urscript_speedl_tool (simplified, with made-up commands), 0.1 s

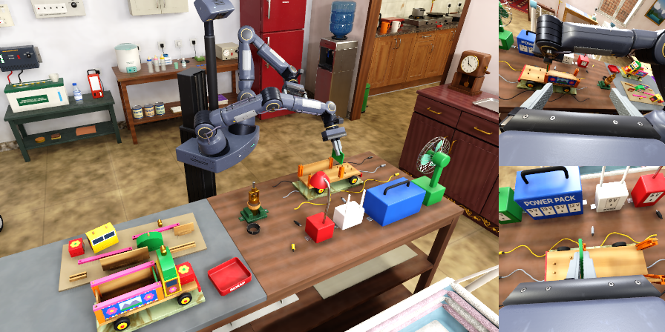R 436 810 1411, 25 79 -55, -91 0 -41, 5. L 247 638 1655, 11 40 -91, -92 -31 -25, 110. Base. Camera 995, 0 53 85, 100 0 0

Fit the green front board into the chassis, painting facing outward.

right: speedl(in_tool([-0.014, -0.003, 0.025, -0.01, -0.07, 0.01]), a=5)
right: rq_move(255)
left: speedl(in_tool([0.000, 0.000, 0.000, 0.00, 0.00, 0.00]), a=5)
left: rq_move(0)
set_base([0.000, 0.000, 0.00])
